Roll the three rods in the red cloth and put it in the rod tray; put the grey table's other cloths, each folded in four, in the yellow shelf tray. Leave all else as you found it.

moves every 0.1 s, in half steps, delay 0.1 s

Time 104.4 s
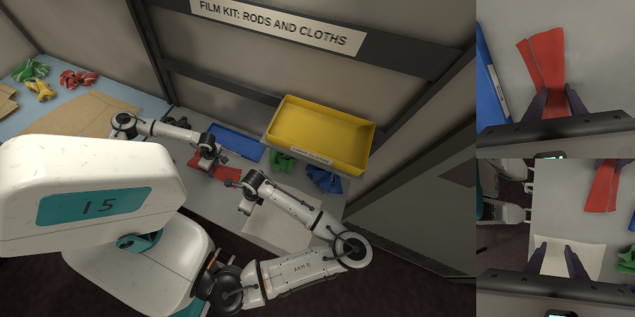C561 R512719314500600500544500590046e568644265 L469743368500600500455500411046e396658375

L500502500500500500490
L500502500500500500490
L500500500500500500490
L500500500500500500490
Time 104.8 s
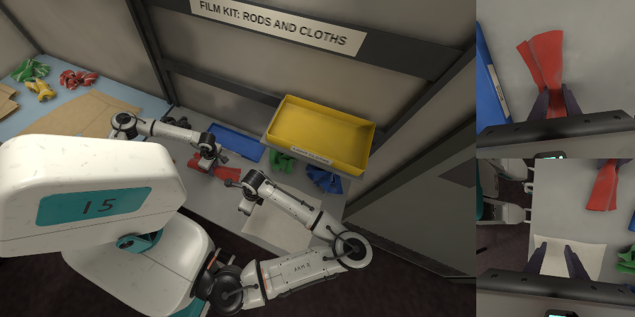C561 R512719314500600500544500590046e568644265 L469743368500600500455500411032e396658375

L500500500502500500490
L500502500498500500490
L500504500498500500490
L500504500500500500490
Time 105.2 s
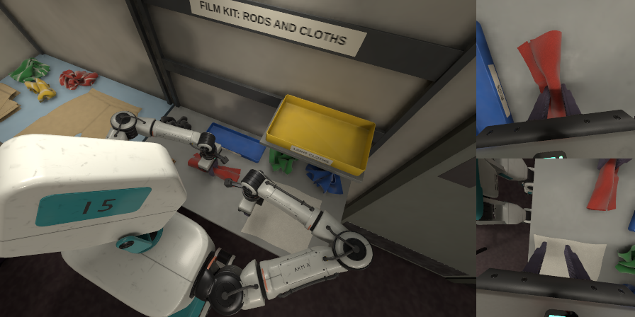C561 R512719314500600500544500590046e568644265 L469743368500600500455500411028e396658375

L500504500500500500490
hold
hold
hold
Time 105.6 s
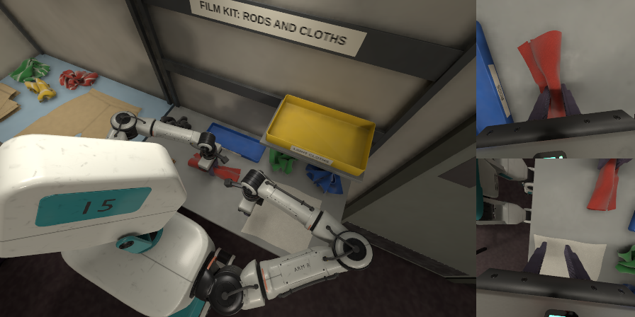C561 R511719314500600500544500590046e568644265 L469743368500600500455500411028e396658375

hold
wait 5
L500492500
L500482500
L500478502
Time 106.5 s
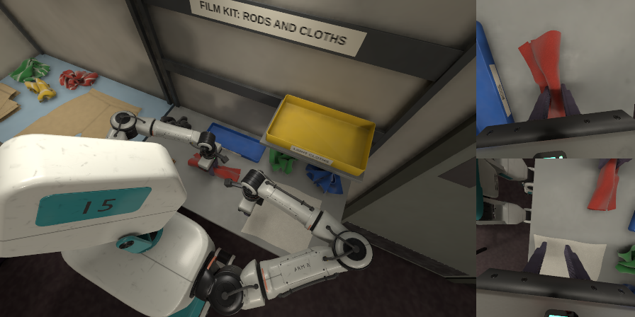C561 R512719314500600500544500590046e568644265 L469741368500600500455500411026e396657375

L501480504500500500490
L504480507500500500491
L509482513500500500491
L513484516500500500491
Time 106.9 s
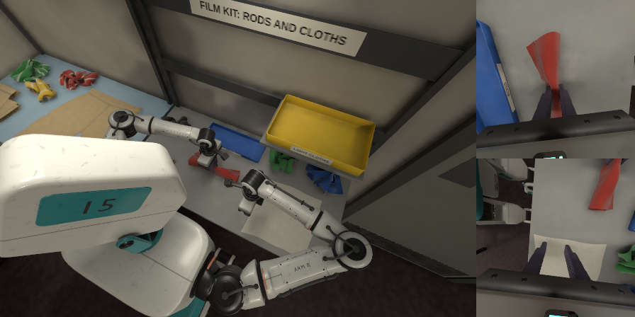C561 R512719314500600500544500590046e568644265 L470737369500600500455500411017e396655375

L515484522500500500491
L515488524500500500491
L517492523500500500492
L515496524
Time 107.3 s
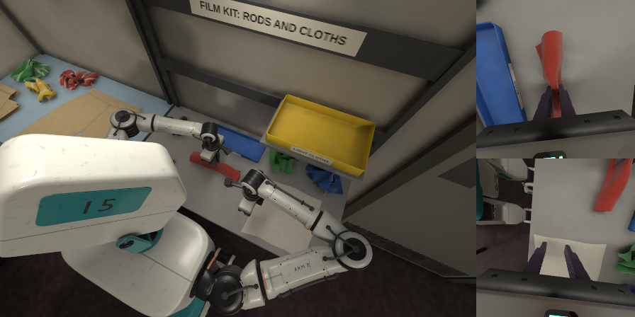C561 R512719314500600500544500590046e568644265 L473734374500600500455500411017e398654374

L515498524
L515498526
L516498527
L516500527
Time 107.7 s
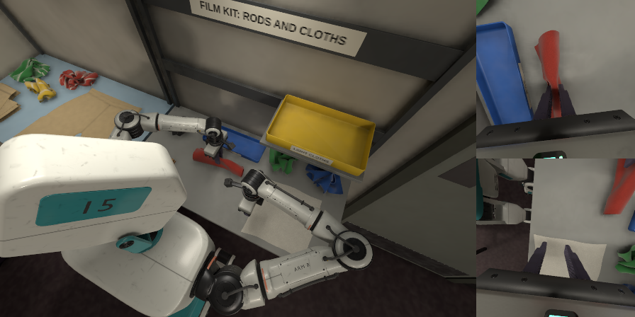C561 R512719314500600500544500590046e568644265 L476734379500600500455500411017e402655373

L515500524
L509500515
L503498505
hold
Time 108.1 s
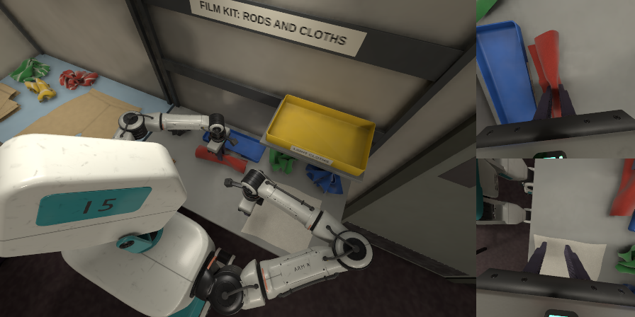C561 R512719314500600500544500590046e568644265 L479734383500600500455500411017e405656373

hold
hold
hold
hold
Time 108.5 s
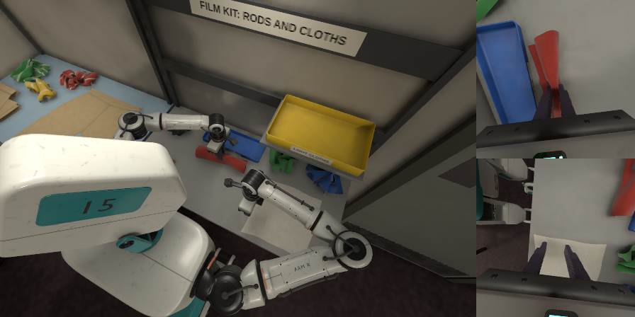C561 R512719314500600500544500590046e568644265 L479734383500600500455500411017e405655373

hold
hold
L502494500
L502488500
L502484500
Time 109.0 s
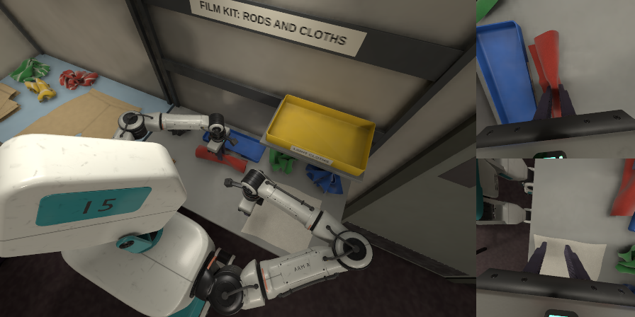C561 R512719314500600500544500590046e568644265 L479734383500600500455500411017e405655373

L500484500
L500484500
L500484502
L500484502
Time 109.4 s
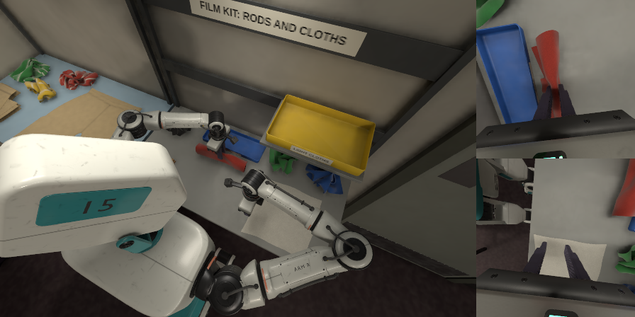C561 R512719314500600500544500590046e568644265 L479730383500600500455500411017e405654373

L500484500
hold
hold
hold
